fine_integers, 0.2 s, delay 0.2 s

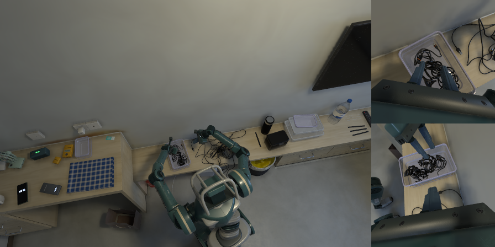R 554 -172 184, 24 56 -79, 94 -34 5, 0. L 619 -15 127, 26 -41 -87, -84 -54 0, 40. Base. Camera -224 236 1998, 46 -21 -86, -51 -86 -7
55406,-17194,18370,-21927,-15693,-7898,0,61873,-1491,12713,24840,-13498,6396,4008,0,0,0

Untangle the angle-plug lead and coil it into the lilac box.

55412,-17196,18369,-21928,-15694,-7898,174,62702,-1491,14528,25650,-12673,6295,4007,-22,1,0
